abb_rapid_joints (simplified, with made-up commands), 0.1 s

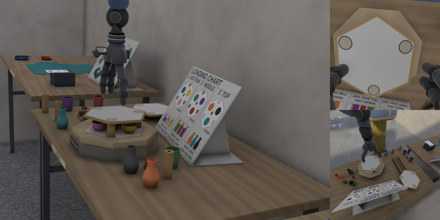R joints 104 57 -120 119 -70 -2 59, 631 -358 189, 0 1 -100, -2 100 1, 137, tips 0 -81 177, 15 79 179, -15 79 179. Torso joints 766. Base. Camera 151 -1707 507, 44 86 -25, 90 -44 7
MoveAbsJ [104.0,56.7,-119.7,119.0,-70.4,-2.1,58.8], v10, fine, tool0;
g_MoveTo 137.4;
Set_thumb [0.0,-80.9,177.1];
Set_index [15.2,79.0,178.5];
Set_middle [-15.2,79.1,178.6];
Set_torso [765.8];
Set_base [0.0,0.0,0.0];

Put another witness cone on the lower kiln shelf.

MoveAbsJ [104.2,51.4,-118.6,120.0,-70.8,-0.8,64.0], v300, fine, tool0;
g_MoveTo 121.7;
Set_thumb [0.0,-73.9,177.1];
Set_index [15.2,68.0,178.5];
Set_middle [-15.2,68.1,178.6];
Set_torso [764.7];
